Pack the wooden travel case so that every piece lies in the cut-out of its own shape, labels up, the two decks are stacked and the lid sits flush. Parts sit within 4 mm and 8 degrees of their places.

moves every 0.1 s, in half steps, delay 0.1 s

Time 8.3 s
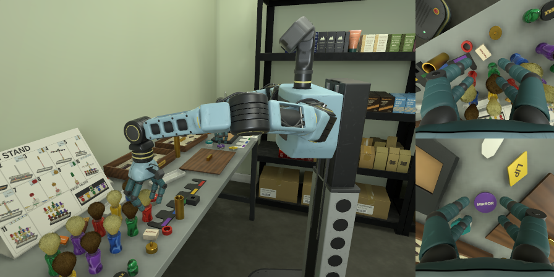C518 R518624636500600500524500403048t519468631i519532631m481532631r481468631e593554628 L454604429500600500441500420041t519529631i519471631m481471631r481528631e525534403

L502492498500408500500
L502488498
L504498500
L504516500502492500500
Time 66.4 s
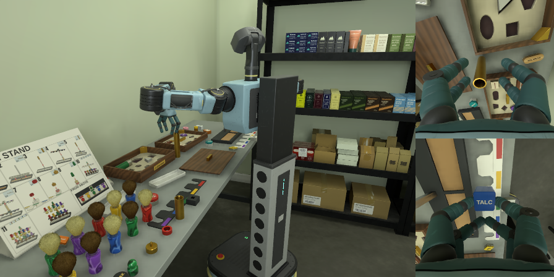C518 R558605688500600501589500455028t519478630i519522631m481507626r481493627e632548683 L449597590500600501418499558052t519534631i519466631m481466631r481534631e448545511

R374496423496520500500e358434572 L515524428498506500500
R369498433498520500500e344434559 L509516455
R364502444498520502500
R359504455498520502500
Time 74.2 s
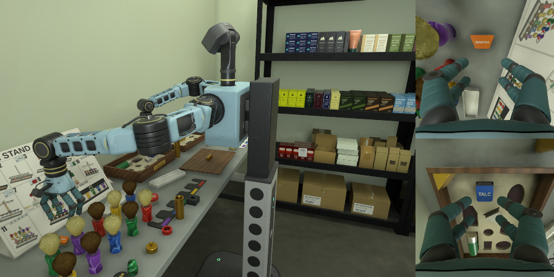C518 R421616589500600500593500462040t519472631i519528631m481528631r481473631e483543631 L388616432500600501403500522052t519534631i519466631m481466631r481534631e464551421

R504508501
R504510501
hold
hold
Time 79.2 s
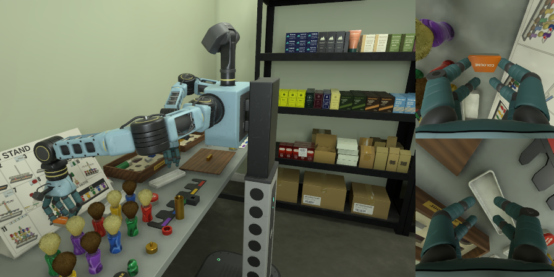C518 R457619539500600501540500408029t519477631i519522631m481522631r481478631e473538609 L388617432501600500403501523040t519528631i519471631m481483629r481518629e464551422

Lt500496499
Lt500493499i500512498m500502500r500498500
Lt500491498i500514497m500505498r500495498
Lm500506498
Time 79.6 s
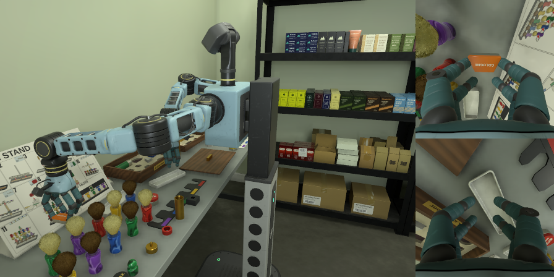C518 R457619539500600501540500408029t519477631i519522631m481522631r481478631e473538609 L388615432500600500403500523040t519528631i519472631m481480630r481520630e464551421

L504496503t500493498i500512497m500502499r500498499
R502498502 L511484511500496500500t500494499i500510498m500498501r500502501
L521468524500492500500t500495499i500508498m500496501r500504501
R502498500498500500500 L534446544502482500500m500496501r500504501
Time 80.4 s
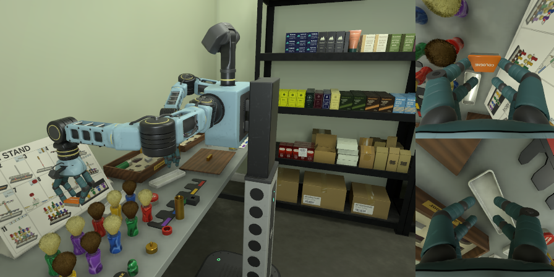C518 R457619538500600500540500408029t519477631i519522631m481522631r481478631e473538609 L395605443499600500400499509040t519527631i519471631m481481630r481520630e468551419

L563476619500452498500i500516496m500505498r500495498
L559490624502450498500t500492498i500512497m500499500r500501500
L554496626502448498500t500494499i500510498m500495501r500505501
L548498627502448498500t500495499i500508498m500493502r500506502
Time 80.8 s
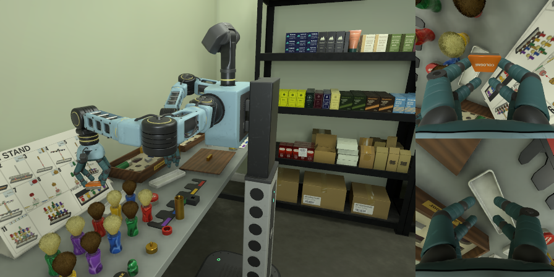C518 R457619538500600500540500408029t519477631i519522631m481522631r481478631e473538609 L404601461499600499401499483039t519527631i519472632m481486628r481515628e469550419

L540500628502448498500t500496500i500507499m500494502r500506502
L532502629502450498500i500506499m500495501r500505501
Re500502498 L524506628502450498500t500495499i500508498m500499500r500502500e427482545
L516512627502448500500
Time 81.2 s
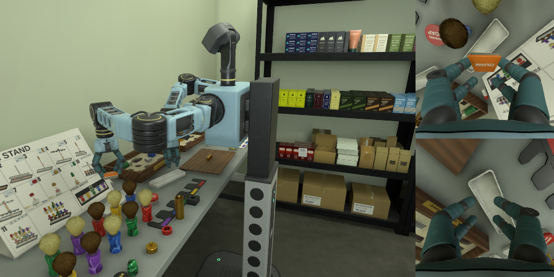C518 R457619538500600500540500408029t519477631i519522631m481522631r481478631e473538609 L410601480500600500410500457040t519528632i519471632m481479630r481522630e462549422

L507514626500448500500t500494498i500510498m500502499r500498499
L501516625500448500500t500493498i500513497m500504499r500496499
L493518624500448500500t500491497i500516496m500507498r500493498
L485518625502448500500t500489497i500519495m500509497r500491497
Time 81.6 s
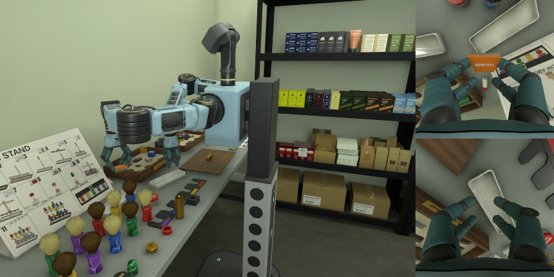C518 R457619538500600500540500408029t519477631i519522631m481522631r481478631e473538609 L410604502500600499427500432039t519527631i519472631m481482629r481519629e446546435

L477518626502448500500r500492498e424486602
L469518627502448500500t500490498i500517496m500503499r500497499
L461518626500448500500t500492499i500515497m500498501r500501501
L453518625500448502500t500494499i500512498m500495502r500506502
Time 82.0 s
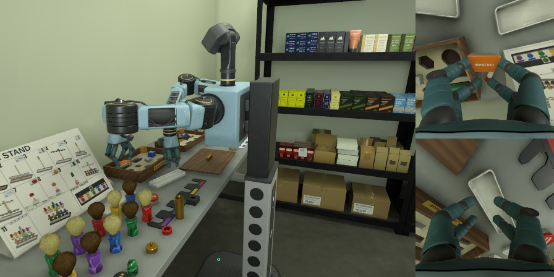C518 R457619538500600500540500408029t519477631i519522631m481522631r481478631e473538609 L405607521501600500448500414039t519527631i519472631m481488627r481513627e434544451

L445518624500448502500t500495499i500509498m500493502r500507502
L437518625502450502500t500495499i500508498m500493502r500507502
L430516623502450502500t500496500i500507499m500494502r500506502
L429516615502452502500t500494499i500510498m500498501r500501501
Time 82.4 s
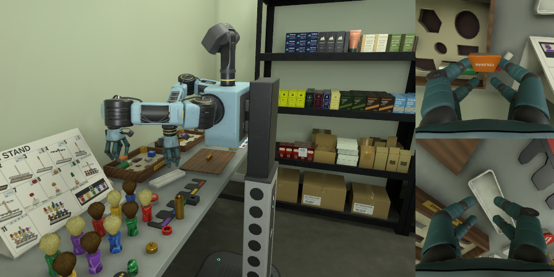C518 R457619538500600500540500408029t519477631i519522631m481522631r481478631e473538609 L396610539501600499473500404040t519528631i519472631m481481629r481520630e428545471

L430514605500456504500t500491498i500514497m500504499r500496499
L442512586500464504500i500515497m500506498r500494498
L455508564500474504500t500492498i500513497m500504499r500496499
L473506540502484502500t500494499i500511498m500501500r500501500
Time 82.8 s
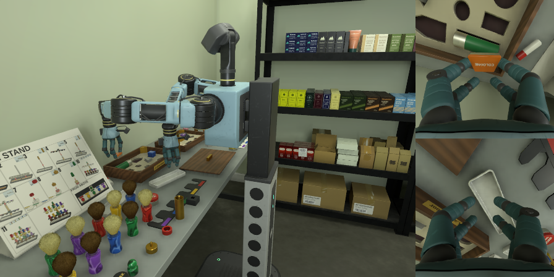C518 R457619538500600500540500408029t519477631i519522631m481522631r481478631e473538609 L386612552501600499492499400039t519527631i519472631m481484629r481517629e426547486

Lt500495499i500509498m500497501r500504501
Lt500496499i500508498m500495501r500505501
L500498500500498502500i500507499m500494501r500505501
L502498500
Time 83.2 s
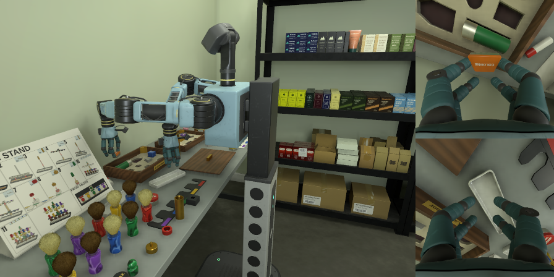C518 R457619538500600500540500408029t519477631i519522631m481522631r481478631e473538609 L384612556501600500497500400040t519528631i519472631m481482629r481520630e427549493

Lt500493499i500511498m500502500r500498500
Lt500490498i500517496m500509498r500491498
Lt500487497i500521494m500513496r500488496 B499495496
Lt500488497i500519495m500509497r500491497 B496486490
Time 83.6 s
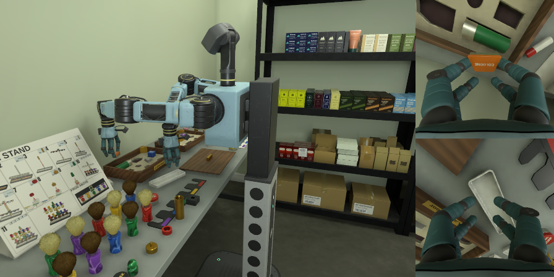C518 R457619538500600500539500408029t519477631i519522631m481522631r481478631e473538609 L383612556500600500498500400039t519527631i519472632m481483629r481517629e427548493

Lt500491498i500515496m500501499r500499499 B492475483
Lt500493499i500512497m500495502r500505502 B489465477
Lt500494499i500510498m500492503r500508503 B486456470
Lt500495500i500508499m500492503r500508503 B483448464
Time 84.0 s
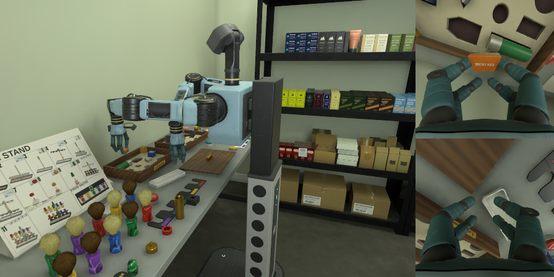C518 R467619554500600500533500406029t519477631i519522631m481522631r481478631e488538624 L395612577500600500491500400039t519527631i519472632m481486628r481515629e434548512

Lt500495499i500507499m500493502r500506502 B481442460
Lt500496499i500506499r500505501 B480437457
Lm500496501 B479434455
Lt500497500i500506499 B477433453
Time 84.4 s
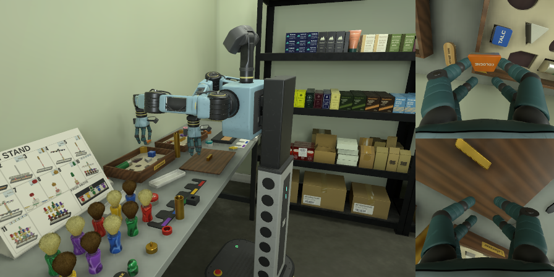C518 R488619582500600500522500402029t519477631i519522631m481522631r481478631e517538649 L419612613500600500479500402040t519527631i519472632m481479630r481522630e450548544

Lt500496499i500508498m500499500r500501500 B477433453
Lt500493499i500512498m500505499r500495499 B478435454
Lt500492498i500513497m500506498 B480438457
Lt500492498r500494498 B482443461
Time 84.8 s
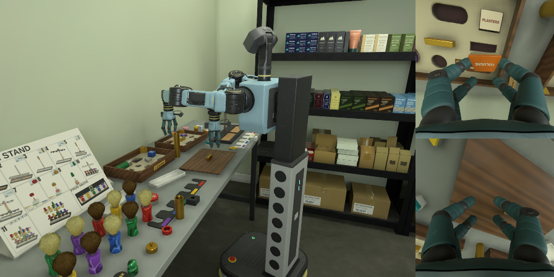C518 R511619606500600500510500401029t519477631i519522631m481522631r481478631e543538666 L446612645500600500468500405039t519527631i519472632m481480630r481521630e466548568

Li500511497m500502499r500498499 B484450466
Lt500494499i500509498m500498500r500502500 B486458471
Lt500496499i500508498m500496501r500504501 B489467477
Li500507498m500496501r500505501 B493477484
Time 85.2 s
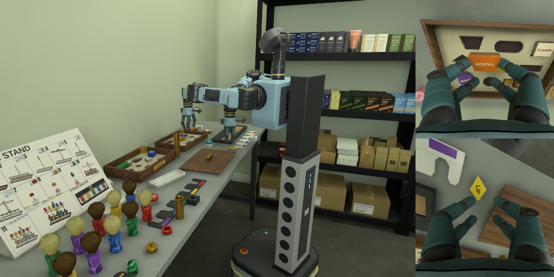C518 R532619624500600499501499400029t519477631i519522631m481522631r481478631e571538681 L471612669500600500459500409039t519527631i519472632m481482629r481518629e485548592

Li500506499m500496501r500504501 B497487491
Lt500494499i500510498m500501500r500499500
Lt500491498i500515496m500507498r500493498
Lt500488497i500520494m500512496r500488496
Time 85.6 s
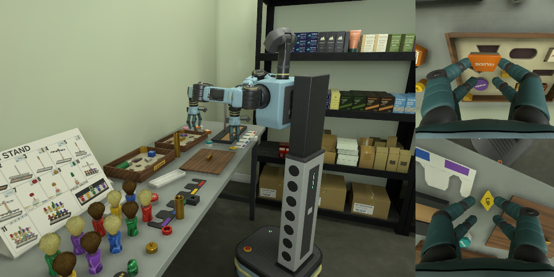C518 R537619628500600500498500400029t519477631i519522631m481522631r481478631e580538685 L477612674500600500457500410039t519527631i519472631m481480630r481521630e491548599

Li500519495m500510497r500490497
Lt500490498i500515496m500503499r500497499
Lt500493499i500512498m500496502r500504502
Lt500494499i500510498m500493502r500507502
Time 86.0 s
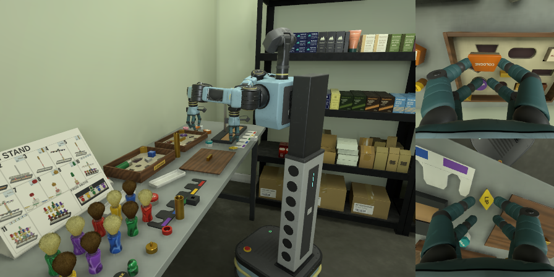C518 R537619628500600500499500400029t519477631i519522631m481522631r481478631e580538685 L477612674500600500457500410038t519527631i519472631m481489627r481512627e491548599

Lt500495500i500508499m500492503r500508503
Lt500496500i500507499m500493502r500507502
Li500506499
Lt500496499i500506499m500496501r500504501
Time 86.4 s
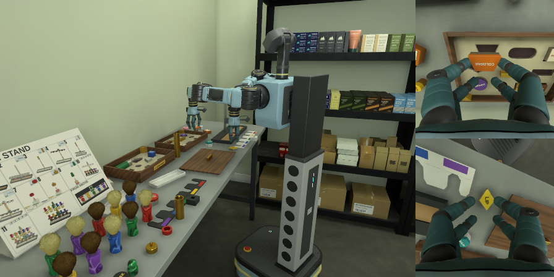C518 R537619628500600500498500400029t519477631i519522631m481522631r481478631e580538685 L477612674500600500457500410040t519527632i519472632m481480630r481520630e491548599

Lt500497499i500505499
Lm500498500r500503500
R502500500 L502500498r500502500
R500508496 L501508496t500494499i500509498m500503499r500497499
R499518492 L499518492500498500500t500491498i500514497m500508498r500492498
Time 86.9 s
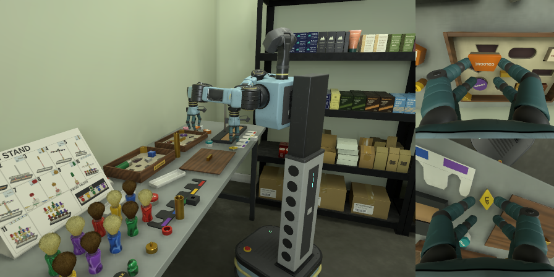C518 R537619628500600500498500400029t519477631i519522631m481522631r481478631e580538685 L477613674500600500457500410040t519528631i519472631m481478630r481523630e491549599

R499526492 L497534490t500488497i500519495m500512496r500487496
R499530494 L495546491t500489497i500517495m500509497r500491497
R500522498 L497558492500498502500t500492498i500513497m500502499r500498499
L500564496t500494499i500511498m500496502r500504502
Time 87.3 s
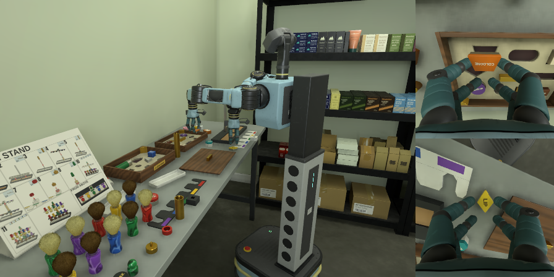C518 R536623627500600500498500400029t519477631i519522631m481522631r481478631e579541684 L476619673500600500458500409038t519526631i519472631m481488627r481513627e491551598

R502504500 L502556498t500495499i500509498m500493502r500507502
L502540498t500496499i500507498m500493502r500507502
L502526498i500507499m500494502r500506502
L504518498t500497500i500505499m500497501r500503501
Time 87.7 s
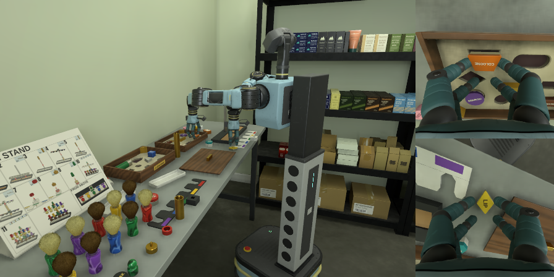C518 R536624627500600500498500400029t519477631i519522631m481522631r481478631e579541684 L475626673500600500458500409039t519527631i519472631m481482629r481519629e491555599

L504512500t500499500i500502500m500501500r500499500
L504508500t500501500i500499500m500502499r500498499
Lt500503500i500497500m500500499r500500499
Lt500505500i500495500m500497500r500503500
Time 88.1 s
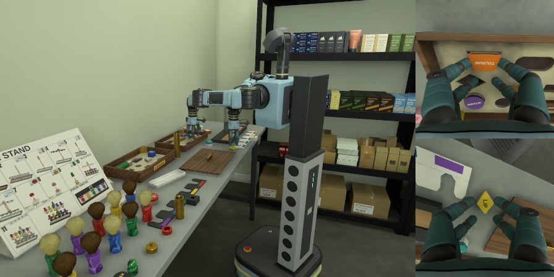C518 R536624627500600500499500400029t519477631i519522631m481522631r481478631e579541684 L475628673500600500458500409040t519528631i519471631m481481630r481520630e491556599

Lt500509500i500490500m500487501r500512501
L502498500t500510499i500490499m500486501r500513501
L502482500500500500500t500509499i500490499m500488501r500511501
L502462500t500504500
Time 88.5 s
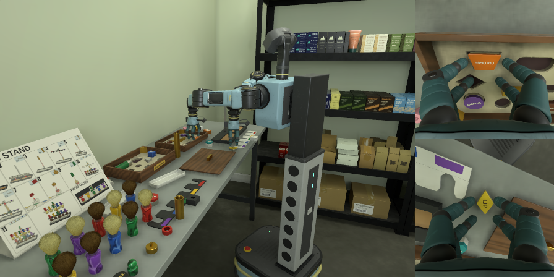C518 R536624627500600500499500400029t519477631i519522631m481522631r481478631e579541684 L475628673500600500458500409060t519538630i519462631m481469630r481531631e491556599

L505438495500502500500t500497500i500502500
L511426491500508500500i500505500r500502500
L522434479500518500500t500496500m500499500
L533452470500528500500t500495500i500505500m500504500r500496500
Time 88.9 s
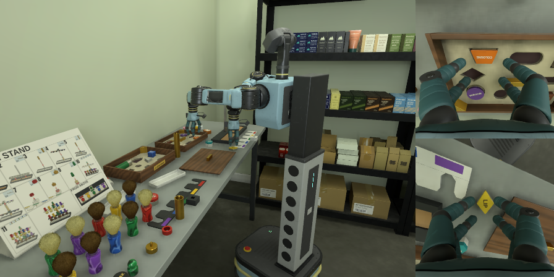C518 R536624627500600500498500400029t519477631i519522631m481522631r481478631e579541684 L477619672500600500455500411056t519536631i519464631m481466631r481534631e489551597

L541474459500538500500t500495500i500505500
L549488452500544500500t500495500i500505500
L552498447500548498500t500499500i500501500m500501500r500499500
L556504445498550498500t500497500i500506500m500506500r500494500
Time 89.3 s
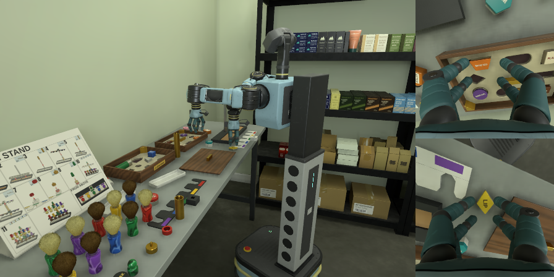C518 R536624627500600500498500400029t519477631i519522631m481522631r481478631e579541684 L483615665499600501437500422046t519531631i519468631m481470631r481530631e485548589

L556506445498550498500t500498500i500502500m500501500r500499500
L556508445498552500500t500496499i500506499m500506499r500494499
L556510445500552500500t500500501i500500501m500499500r500502500
L556512447500552500500r500502500
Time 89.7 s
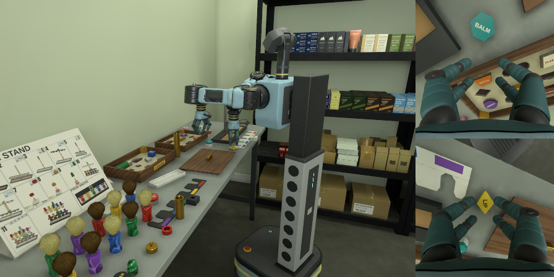C518 R536624627500600500499500400029t519477631i519522631m481522631r481478631e579541684 L491617657499600500418500442040t519528630i519472630m481474630r481527630e483548581

L554516449500548498500t500501501i500499501
L549518452498544498500
L540518461498536498500
L531516470498526498500m500499500
